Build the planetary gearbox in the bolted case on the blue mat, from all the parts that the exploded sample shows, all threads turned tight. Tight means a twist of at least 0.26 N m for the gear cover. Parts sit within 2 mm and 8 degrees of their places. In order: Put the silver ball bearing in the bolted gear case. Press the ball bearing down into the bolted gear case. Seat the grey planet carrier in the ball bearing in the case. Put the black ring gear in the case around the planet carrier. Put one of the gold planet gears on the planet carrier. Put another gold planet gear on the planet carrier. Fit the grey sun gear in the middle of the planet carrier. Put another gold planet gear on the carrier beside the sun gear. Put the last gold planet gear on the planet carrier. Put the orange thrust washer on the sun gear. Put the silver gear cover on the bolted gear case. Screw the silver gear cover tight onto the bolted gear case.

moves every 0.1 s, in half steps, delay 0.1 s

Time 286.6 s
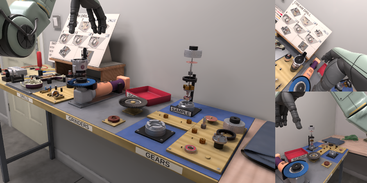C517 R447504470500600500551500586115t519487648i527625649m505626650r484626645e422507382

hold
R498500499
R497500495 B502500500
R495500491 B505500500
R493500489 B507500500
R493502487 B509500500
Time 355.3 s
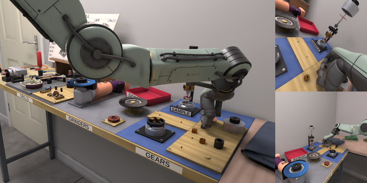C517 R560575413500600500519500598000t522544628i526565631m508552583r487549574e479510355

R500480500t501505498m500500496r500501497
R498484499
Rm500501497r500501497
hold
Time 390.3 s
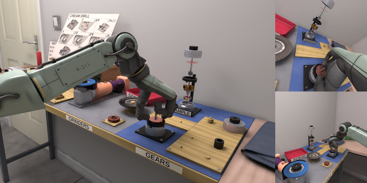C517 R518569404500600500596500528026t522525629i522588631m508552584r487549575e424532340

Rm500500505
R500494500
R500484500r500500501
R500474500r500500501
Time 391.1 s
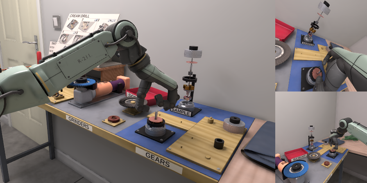C517 R518559404500600501596500528028t522524629i522589631m508552589r487548580e426532341

R533474504499488502500
R559486507500480500500
R582494510500472500500
R596498511500468500500
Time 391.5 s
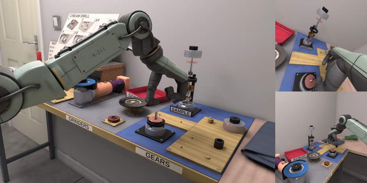C517 R530555406499600500591501542028t522524629i522589631m508552589r487548580e437530347

R601500512501468498500
R601500512501468498500
R601498512501466498500
R599498511501468498500
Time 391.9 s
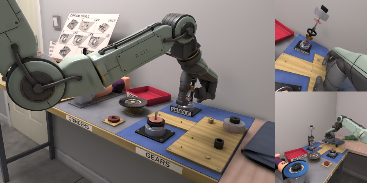C517 R552555408499600500577501563028t522524629i522589631m508552589r487548580e457523352

R592500510501470498500
R585500510501472498500
R575500509501476498500
R568500508501478498500
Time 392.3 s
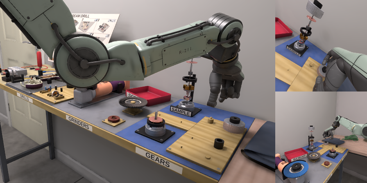C517 R571555410499600500562501578028t522524629i522589631m508552589r487548580e477511355

R561502508500480497500
R549508506500484497500
R537514505501486498500
R532516505501488498500
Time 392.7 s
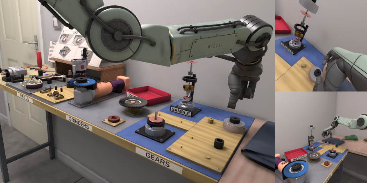C517 R583557412499600500550501586028t522524629i522589631m508552589r487548580e490499357

R532516505501488498500
R527520504500488500500
R516528503500488500500
R506524502501492498500
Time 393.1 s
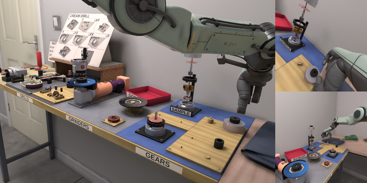C517 R588562413499600500542501591028t522524629i522589631m508552589r487548580e500486359

R500512500
hold
hold
hold
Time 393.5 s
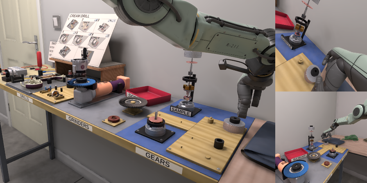C517 R588563413500600500541500591028t522524629i522589631m508552589r487548580e501485359

hold
R493510502t500504500i500498500
R485520506t500505500i500496500
R483528505i501495500
R490530502t500501500i501497499
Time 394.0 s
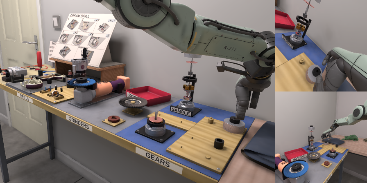C517 R586567413500600500541500591023t522527629i522587631m508552589r487548580e499487359

R496526502t500499500i500499500
R500516500i500499500
R501506498t500502499i500496499m500500499r500500498
R500502500t500501500i500499500m500500501r500500501
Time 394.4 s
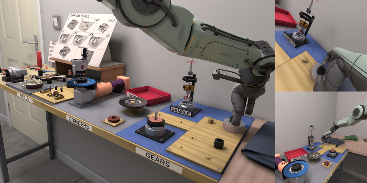C517 R586571413500600500541500591022t522527629i523584630m508552589r487548580e500485360

Rt500501500r500500501
Rr500500501
Rt500501500i500498500
Rt500505500i501495500
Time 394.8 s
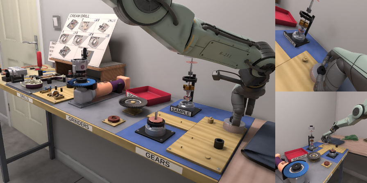C517 R586572414500600500541500591020t522529628i523583630m508552590r487548580e501485360

hold
Rt500504500i501495500
Rt500498500i500499500
Rt500502499i500496498m500500498r500500498
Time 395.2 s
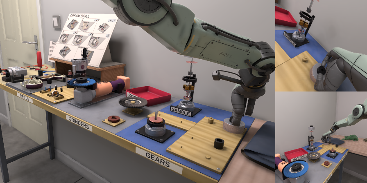C517 R586571414500600500541500591015t522532629i523579631m508552590r487548580e501485360

Rt501507497i501493496m500499496r500500496
Rt501511496i502490495
Rt501509497m500500496r500500496
Rt501510497i502489497m500500496r500500497
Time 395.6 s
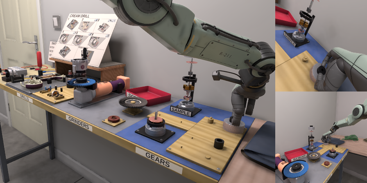C517 R586572414500600500541500591013t523533628i524578630m508551586r487549576e501485360

Rm500500496r500500497
R500494500i501489496m500500496r500501497
R500486500t501510496m500500496r500501497
R500472500500498500500
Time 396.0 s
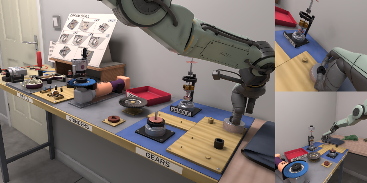C517 R586570414500600500541500591013t523533629i523578631m508552581r487549572e500487360

R498456499m500500497r500501497
R493440499500496500500
R486432499499494502500m500501498r500501497
R474438497
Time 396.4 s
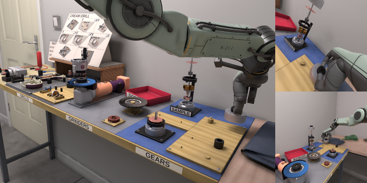C517 R584558413500600500538500592013t523533629i523578631m508552578r486550569e495493358

R458458494500496500500
R444474493m500502498r500501499
R435480494499496502500
R422490491500494503500
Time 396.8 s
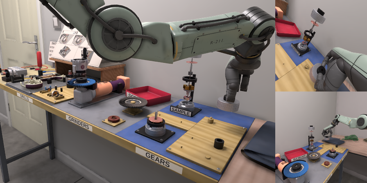C517 R573550412501600500536500593014t523533629i523578631m508554576r486551567e485504356

R409498488500492503500
R401502489499492502500
R398500489499494502500
R396502488500494503500
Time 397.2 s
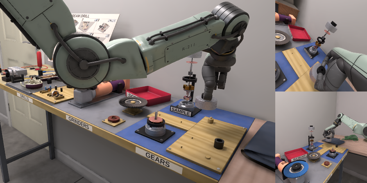C517 R552550409501600500532500595014t523533629i523578631m508554575r486552567e469517352

R396502488500492503500
R396502488500492503500
R399502488500492503500
R415504490
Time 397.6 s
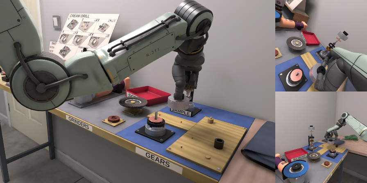C517 R529550406501600500527499596014t523533629i523578631m508554575r486552567e452526347

R434506493500496503500
R457508496
R476508498499498502500
R490506500499498502500
